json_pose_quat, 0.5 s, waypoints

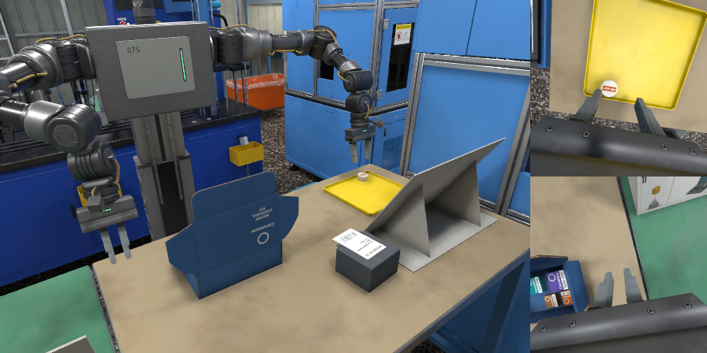R 586 -230 163, 31 2 -95, 7 -100 0, 19. L 334 664 103, 17 0 -98, 7 -100 1, 58. Base. Camera 1286 -210 633, -81 39 -43, 45 89 -4
{"right": {"position": [0.586, -0.230, 0.163], "rotation": [0.006, -0.987, -0.035, -0.158], "gripper": 0.019}, "left": {"position": [0.334, 0.664, 0.103], "rotation": [0.001, 0.996, 0.036, 0.087], "gripper": 0.058}, "base": [0.000, 0.000, 0.000]}

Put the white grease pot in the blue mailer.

{"right": {"position": [0.587, -0.230, 0.163]}, "left": {"position": [0.329, 0.683, 0.069], "rotation": [-0.002, 0.995, 0.036, 0.088]}}
